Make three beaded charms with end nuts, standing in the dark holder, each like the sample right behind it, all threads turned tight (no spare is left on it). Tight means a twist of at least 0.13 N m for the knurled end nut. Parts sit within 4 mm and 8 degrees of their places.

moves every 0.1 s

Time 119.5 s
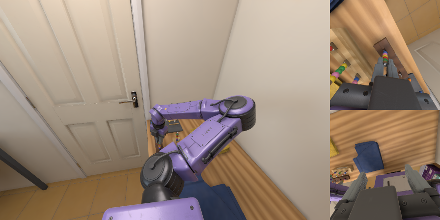C533 R574540248500600500510500401094e548522176 L491637366500600500422500562012e556552322 E584533

L500500500500568500500
L500500500500568500500e504509501
L500500500500567500500
L500500500500567500500e505510500
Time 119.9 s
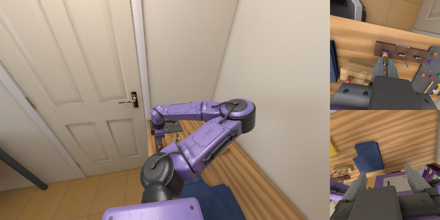C533 R574540248500600500510500401094e548522176 L491637366500600500493500600012e557555322 E584533

L500500500500568500500
L499500500500568500500e504511501
L499500500500568500500e504511501
L500500500500568500500e506513500
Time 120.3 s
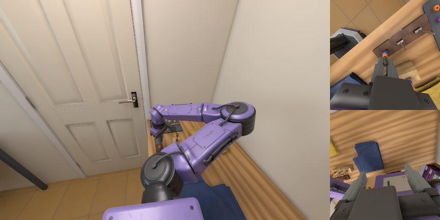C533 R574540248500600500510500401094e548521176 L491637366500600500568500573012e558558322 E584533

L500500500500568500500
L500500500500568500500e505512500
L500500500500567500500e505514500
L500500500500567500500
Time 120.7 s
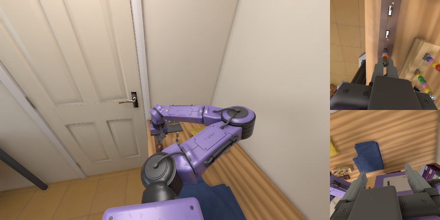C533 R574540248500600500510500401094e548522176 L491637366500600500600500500012e560562322 E584533

L500500500500567500500e505515500
L500500499500568500500
L500500499501568500500e504517500
L500500499500568500500e504518500
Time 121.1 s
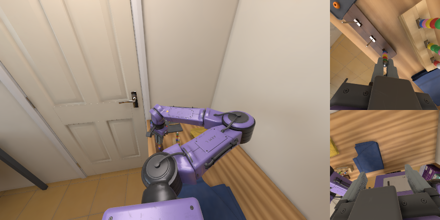C533 R574540248500600500510500401094e548522176 L491637366500600500568500427012e561567322 E584533

L500500500500568500500
L500500500500568500500e503519501
L500500500500568500500
L499500500500567500500e501522502
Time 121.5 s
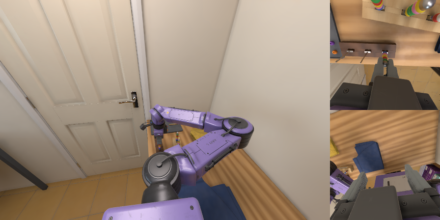C533 R574540248500600500510500401094e548522176 L491637366500600500492500400012e562574322 E584533

L500500500500564500500
L500500500500545500500
hold
hold
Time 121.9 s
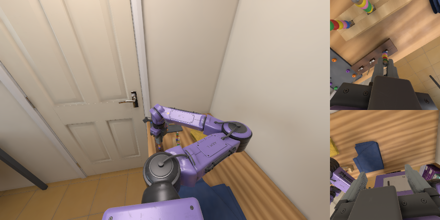C533 R574540248500600500510500401094e548521176 L491637366500600500438500421012e563578322 E584533

hold
hold
L500500500500483500510e500497500
L500500500500464500507
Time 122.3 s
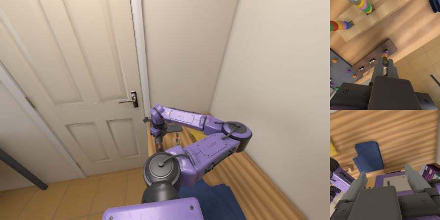C533 R574540248500600500510500401094e548521177 L491637366500600500441500419020e563578323 E584533

L500500500500446500500e500485499
L499499499500438500500
L499499499500433500500e497481500
L500499500500432500500e497483500
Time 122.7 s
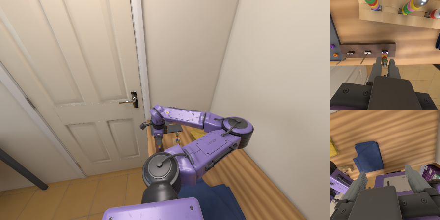C533 R574540248500600500510500401094e548522176 L491637366500600500507500400019e562572323 E584533

L500500500500431500500
L500500500500432500500e497483499
L500500500500431500500e497485499
L500500500500431500500
